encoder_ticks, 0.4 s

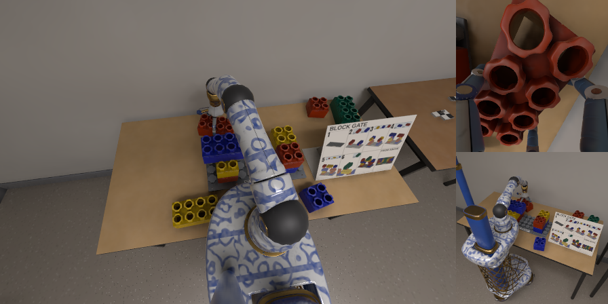R joints -10 71 0 55 0 53 28, 663 111 70, 1 0 -100, 95 -30 1, 120, tips 0 -81 146, 50 34 147, -53 33 148. Torso joints 571. Base. Head -8 60. Camera 7 142 859, 50 -7 -87, -14 -99 0
1929,2858,2050,2679,2043,2652,2371,120,0,-81,146,50,34,147,-53,33,148,571,0,0,2048,1956,2730

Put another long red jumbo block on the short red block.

1994,2721,2058,2806,2036,2661,2288,105,1,-64,151,36,14,146,-45,22,149,571,0,0,2048,1956,2730
